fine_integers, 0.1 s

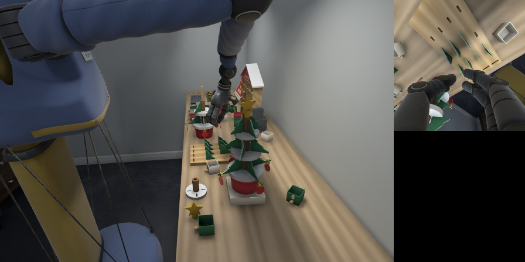R 664 0 176, -15 20 -97, -83 -55 1, 13, tips 0 -18 176, 15 17 178, -15 17 178. Base. Camera 356 -969 611, 19 88 -43, 97 -23 -6
66357,-18,17603,-26513,14269,3485,1278,0,-1823,17628,1517,1715,17806,-1517,1694,17783,0,0,0

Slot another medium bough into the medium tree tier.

67287,-2702,15160,-28554,10401,3629,1297,0,-1833,17627,1517,1659,17806,-1517,1634,17791,-1,-2,-2
